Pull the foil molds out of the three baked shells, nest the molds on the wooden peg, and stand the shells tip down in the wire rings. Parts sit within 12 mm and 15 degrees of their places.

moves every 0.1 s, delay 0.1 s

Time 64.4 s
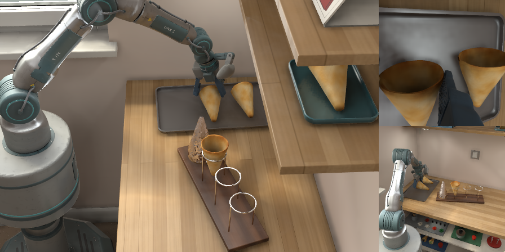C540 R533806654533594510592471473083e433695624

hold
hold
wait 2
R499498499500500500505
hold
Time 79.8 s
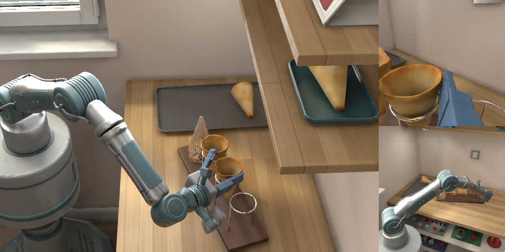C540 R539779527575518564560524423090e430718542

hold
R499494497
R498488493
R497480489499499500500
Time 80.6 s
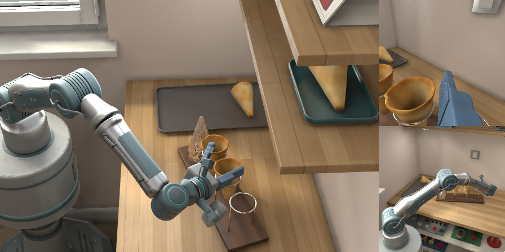C540 R538768524571526565562521424090e428714542

R507489550479488513500
R509498561480487512500
R508505563482488511500
R508509564484489510500
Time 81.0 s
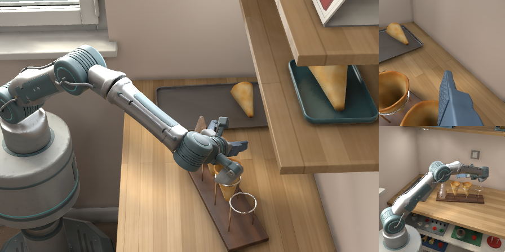C540 R542764545553556564572511431090e430705555

R507511564485489509500
R507512564485489508500
R507513563486489506500
R507513563486489505500
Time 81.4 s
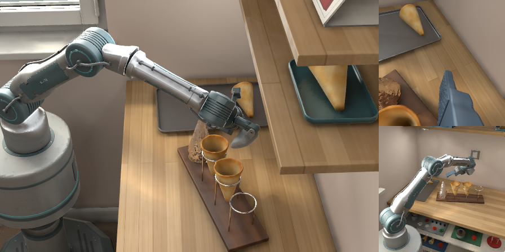C540 R545770571535575556581507441090e436702570

R506514563485489504500
R506514563485490502500
R506513563485490501500
R506513563486490499500
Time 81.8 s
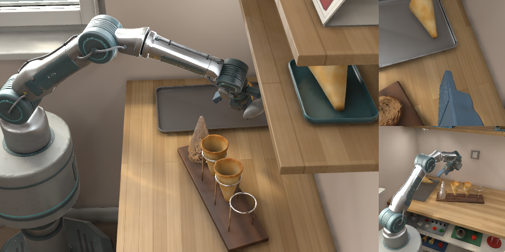C540 R549776597523587543589499454090e441701585

R506514563486490498500
R506515562487491497500
R508514562487491496500
R508513562488491494500
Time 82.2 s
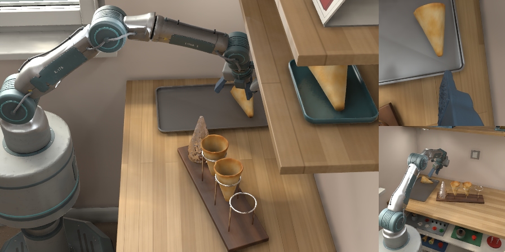C540 R552783623521594528594489468090e444703601

R508511562490492493500
R507511558492492492500
R506509552493493493500
R504507542495495494500
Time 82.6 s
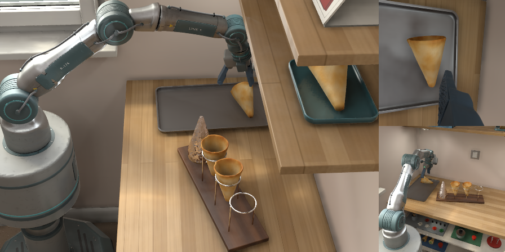C540 R556788648527595517596476482090e446707617

R502505531497496495500
R500501516
R499499505500499499500
hold
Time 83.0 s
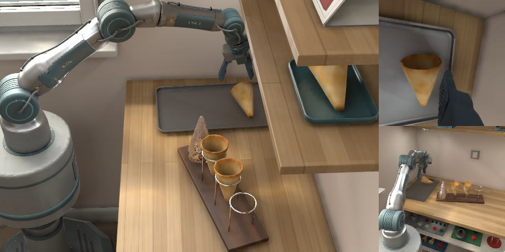C540 R557790659531594515595471488090e446710624

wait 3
R499499499
R499500498
hold
hold
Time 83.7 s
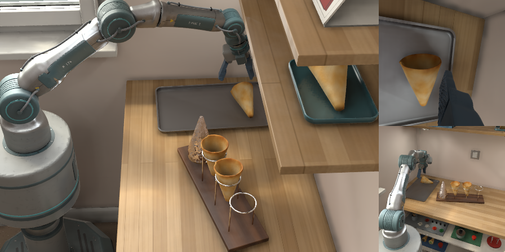C540 R557790659531594515595471488090e446710624

hold
R502508501499500499500
R506519502499501499500
R508528504
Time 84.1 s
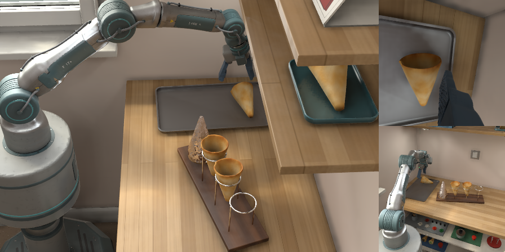C540 R558791658531594514595470488090e447710624

R508528504
R506525504
R504519503
R500510502
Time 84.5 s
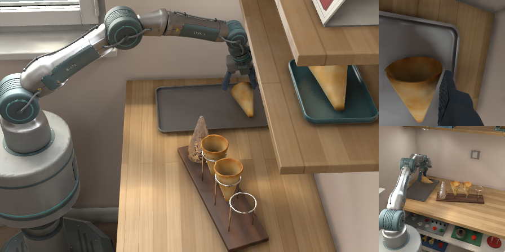C540 R561803660532594514595470488090e451718626

R496503500
R496498500
hold
hold
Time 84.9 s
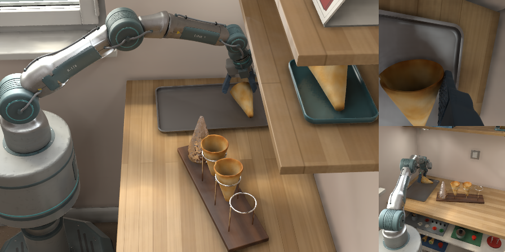C540 R561806661532594514594470488090e452719627

hold
R499499499500500500492
hold
hold
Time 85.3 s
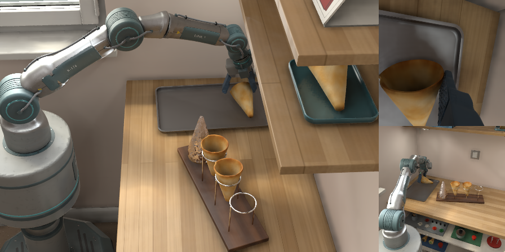C540 R561806661532594514595470488090e452719627

hold
hold
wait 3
R499499500500500499497
hold
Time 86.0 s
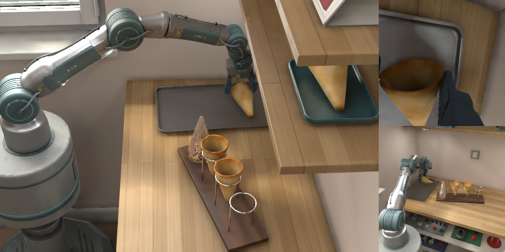C540 R561806661532594514595470488082e452719627

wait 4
R498498500500500500505
hold
hold
hold
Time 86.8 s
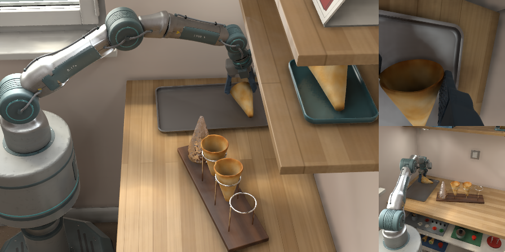C540 R561806661532594514594469488082e451718627

hold
R499499500
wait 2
R499499499500500500497
hold
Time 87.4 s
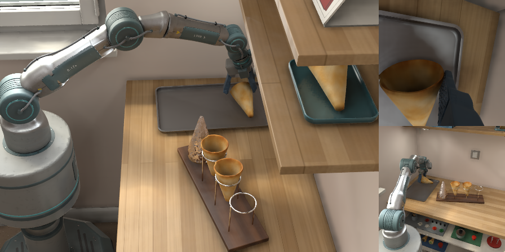C540 R561806661532594514594469488086e451719627

hold
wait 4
R499498500500500500497
hold
hold
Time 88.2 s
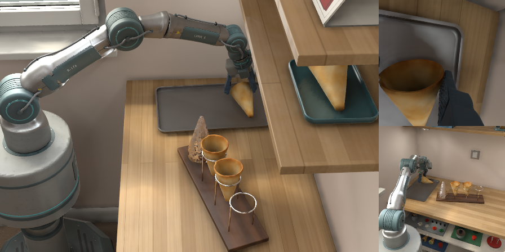C540 R561806661532594514594469488081e452719627

hold
hold
R498499500500500500505
hold
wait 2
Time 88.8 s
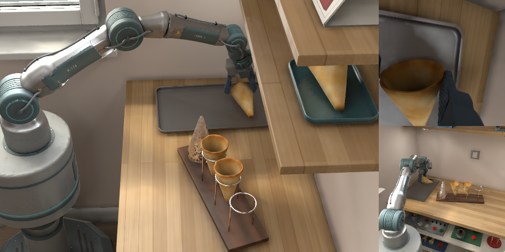C540 R561806661532594514594470488085e452719627

hold
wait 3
R499499499500500500497
hold
hold
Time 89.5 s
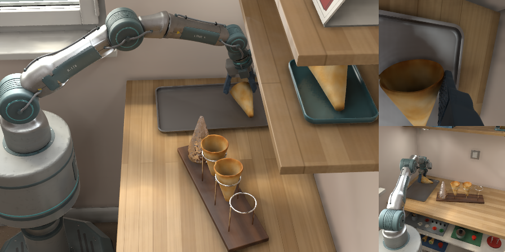C540 R561807661532594514594470488083e452719627

R499498500
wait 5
R499498500500500500497
hold
hold
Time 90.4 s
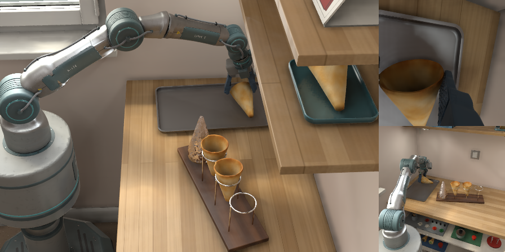C540 R561806661532594514595470488081e452719627

hold
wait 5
R499497499502500500500
R499494499504500500500
R498490499509500502500
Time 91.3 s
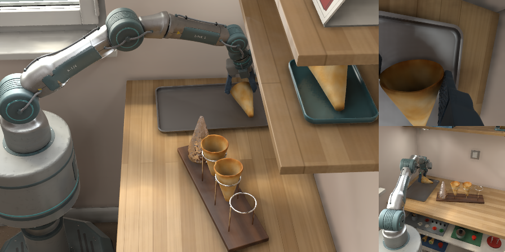C540 R561806661532594515595470487081e452719627

R497487501514500503500
R498485501517500504500
R498483502519500504500
R498482503522500505500
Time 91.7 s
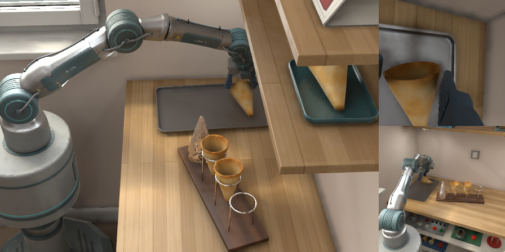C540 R561801661528590533596477481080e452717622

R498481503524499506500
R497480504527499506500
R497480506529500506500
R496479505531500506500
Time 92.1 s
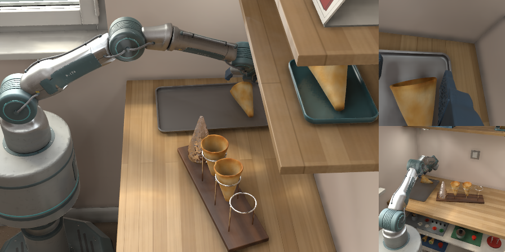C540 R560794663521575562597493476080e455719613

R496477501531500506500
R495472489526502505500
R494465477519504505500
R492460463513506503500
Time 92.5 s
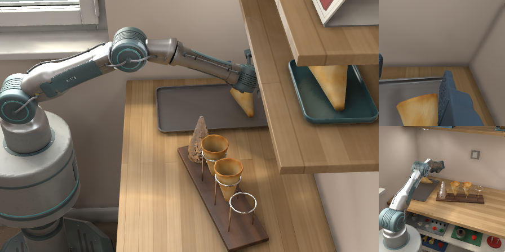C540 R560784661518548586596511474080e457723605

R491460453508508502500
R493462445505509501500
R495464442503510501500
R497469439503511501500
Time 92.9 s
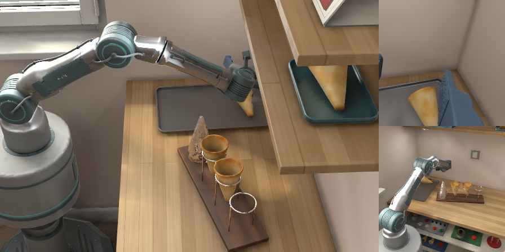C540 R557768640528538588592517464080e450712594

R497470438503511500500
R498473437503512499500
R499474436503512498500
R500476435502512497500
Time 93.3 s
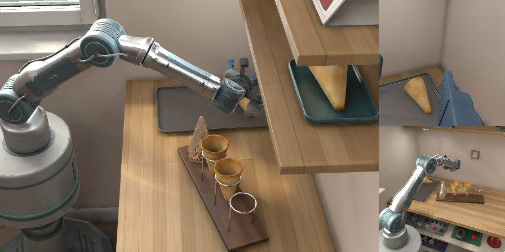C540 R557756614543534584584519450080e442703584

R500477434502512497500
R500478435502512496500
R499479434502512496500
R499481433501512496500
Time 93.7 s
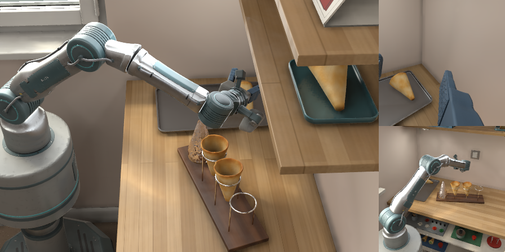C540 R557748586558529576576516437080e436700574

R498482433501512496500
R497484433501511496500
R495486432501511496500
R494490431502511496500
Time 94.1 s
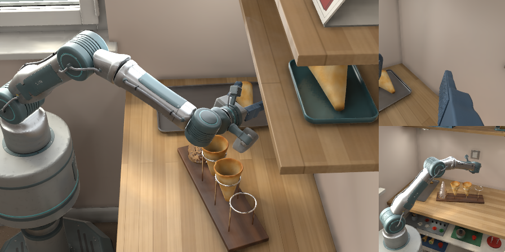C540 R556741558571524566565514425080e432701564

R492493432502511497500
R490500433503511498500
R488506435503510498500
R486516439505508500500
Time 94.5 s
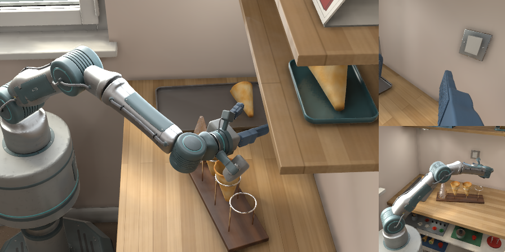C540 R553740529581520556554515417080e429705553

R485525445506507501500
R486534455505506502500
R488539465504504502500
R492540476503502501500
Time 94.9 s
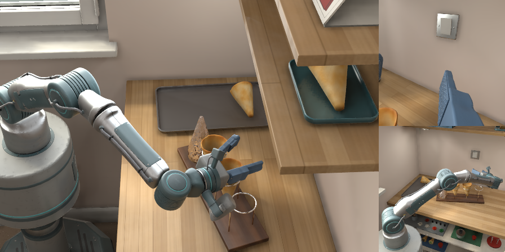C540 R548752507585518549546522414080e427714542

R495539483
R497534492
R498528497
R498515500
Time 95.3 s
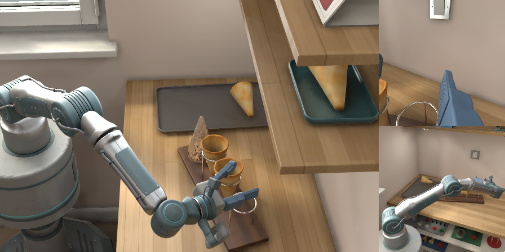C540 R546768501586517549545524414080e429724535

R498504500
hold
R499498501500500501500
hold
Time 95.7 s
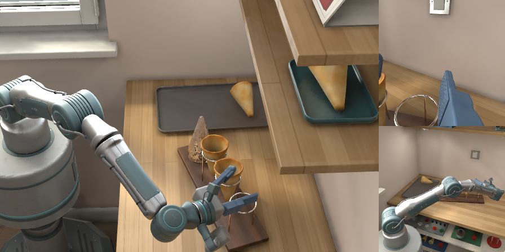C540 R546771500586517549545524414080e429726535

R499499501
hold
hold
R498498502
hold
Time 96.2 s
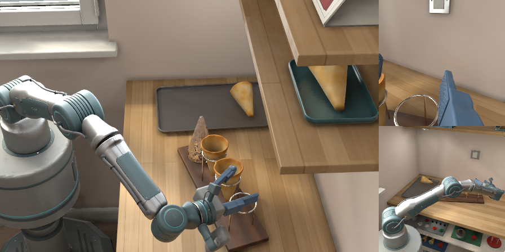C540 R546771500585518549544524414080e429726534

hold
hold
R499495508499499500510
R499493517497497501500
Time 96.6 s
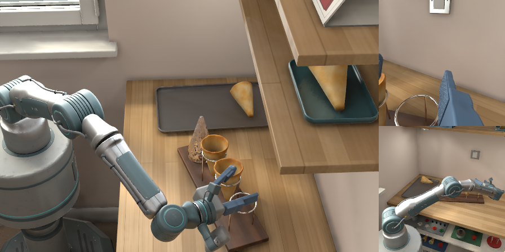C540 R546771501585518549544524414080e429726535

R500489528494496502500
R500488537493494503500
R499487550490492504500
R497488558488490505500
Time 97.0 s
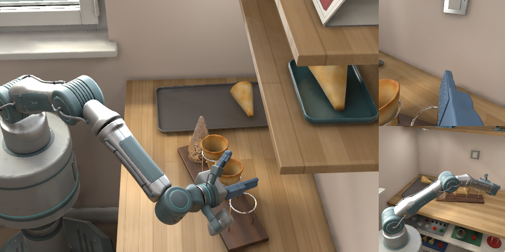C540 R547767513581524553550519415090e429719540

R496489564487488506500
R494492566487488507500
R493495567486487507500
R492497568485487507500
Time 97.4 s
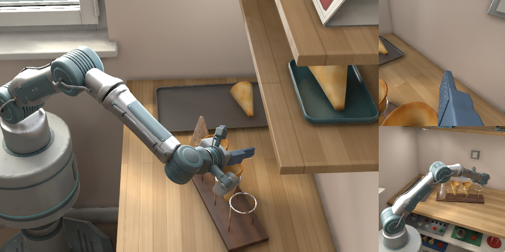C540 R545764539569541559562508422090e429705553

R491501567484486506500
R491503567483486506500
R491505566483486506500
R492507565482486506500
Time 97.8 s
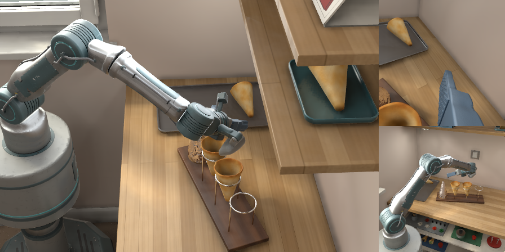C540 R543765567553561559576497435090e428695569

R494510564481485505500
R496512564481485504500
R500515563481486504500
R503516561482487502500
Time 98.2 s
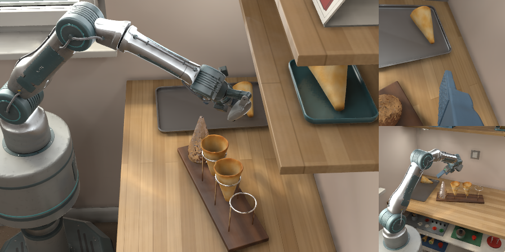C540 R541770594537578550588487454090e428690584

R507517560482488501500
R509517560483489500500
R513518560485490499500
R516518559486492499500
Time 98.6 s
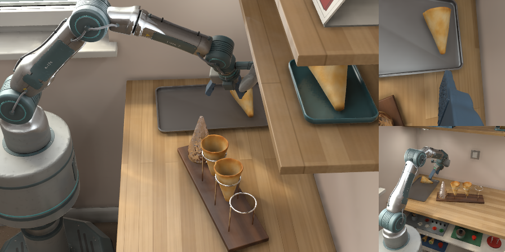C540 R545778619529590534595479475090e433692598

R517518559488494498500
R517517559490495497500
R515515554492497497500
R513513548494498497500
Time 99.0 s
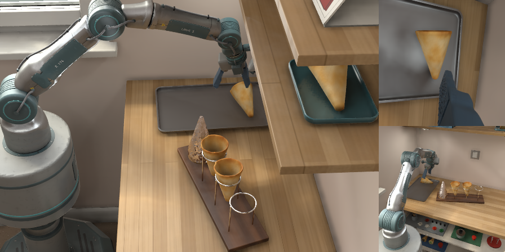C540 R553786643528594521596474487090e441700613

R510511539496499497500
R507508529497500498500
R503503516
hold
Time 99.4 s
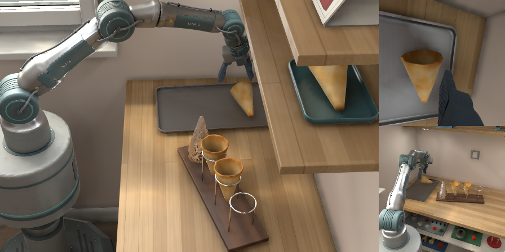C540 R557790658531594515595470490090e446709623

hold
hold
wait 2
R499499499
R500499499
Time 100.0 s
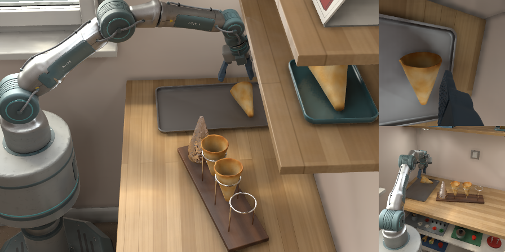C540 R557790658531594515595470490090e446709624

hold
hold
hold
R501508502
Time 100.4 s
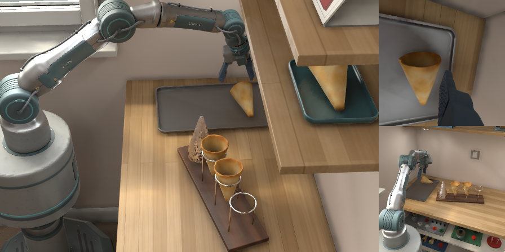C540 R557790658531594515595470490090e446710624

R504518504
R507527506500501499500
R508526506
R505524504
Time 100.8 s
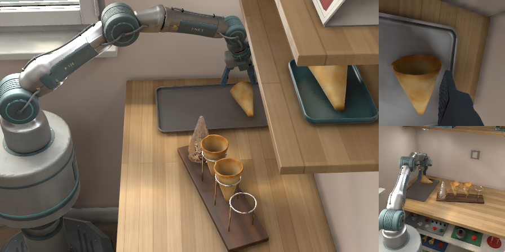C540 R560799660531594515595470489090e449714625

R503519502
R500510501
R497502501
R496498500
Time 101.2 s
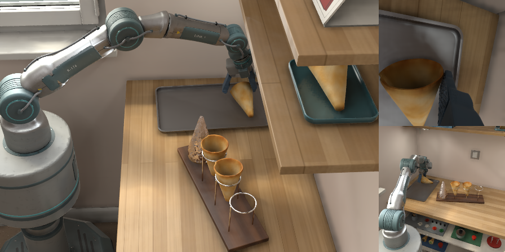C540 R561806661532594515595470489090e451719626

hold
hold
hold
R499498500500500500492
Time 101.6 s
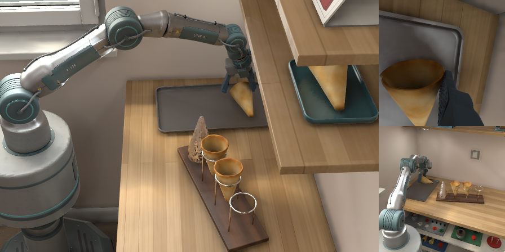C540 R561806661532594515595469489090e451718626

hold
R499499500
hold
hold
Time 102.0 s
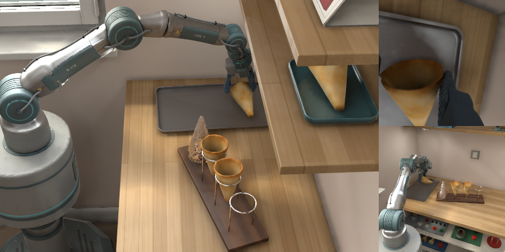C540 R561806661532594515595470489082e451718626

hold
hold
R498498499500500500497
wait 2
R499499500
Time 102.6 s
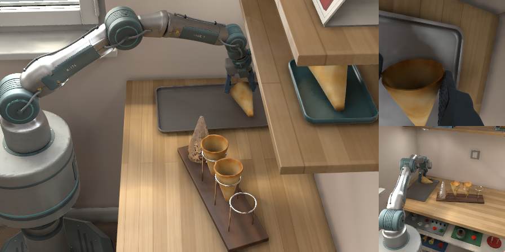C540 R561806661532594515595470489079e451718626

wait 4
R499499500500500500503
hold
R499500500
R499501500
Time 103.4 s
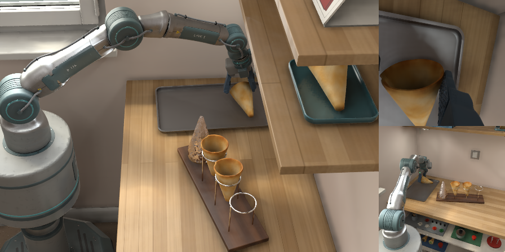C540 R561806661531594515595470489082e451718626

R500501500
hold
hold
hold
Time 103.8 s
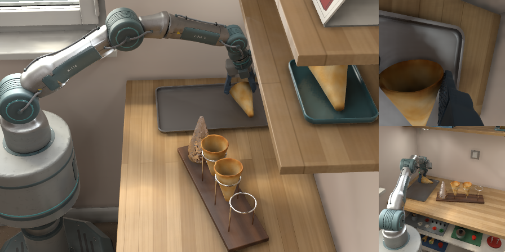C540 R561807661531594515595470489082e452719627

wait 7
R498498500500500500497
hold
hold
R499499499
hold
